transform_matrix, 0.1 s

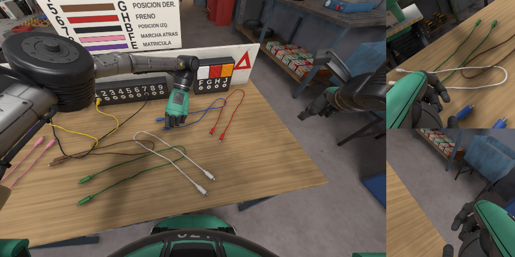R 430 -345 140, 20 16 -97, 64 -77 0, 13, tips 17 27 106, 17 67 107, 6 44 74, -9 40 66, -21 39 59. L 477 94 41, 2 26 -96, 100 -8 -1, 13, tips 17 -27 106, 17 -67 108, 6 -44 74, -10 -40 66, -21 -39 59. Base. Head 0 46. Camera 128 0 452, 61 0 -79, 0 -100 0
right matrix: 0.742 0.641 0.199 0.430 0.620 -0.768 0.161 -0.345 0.256 0.004 -0.967 0.140; gripper: 0.013; thumb: 0.017 0.027 0.106; index: 0.017 0.067 0.107; middle: 0.006 0.044 0.074; ring: -0.009 0.040 0.066; little: -0.021 0.039 0.059
left matrix: 0.084 0.996 0.015 0.477 0.961 -0.085 0.265 0.094 0.265 -0.008 -0.964 0.041; gripper: 0.013; thumb: 0.017 -0.027 0.106; index: 0.017 -0.067 0.108; middle: 0.006 -0.044 0.074; ring: -0.010 -0.040 0.066; little: -0.021 -0.039 0.059
base: 0.000 0.000 0.000
head: 0.000 0.799

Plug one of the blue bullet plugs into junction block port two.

right index: 0.018 0.067 0.107; ring: -0.010 0.040 0.066
left matrix: 0.000 1.000 -0.008 0.477 0.963 0.003 0.270 0.097 0.270 -0.008 -0.963 0.034; index: 0.017 -0.066 0.108; little: -0.022 -0.039 0.058
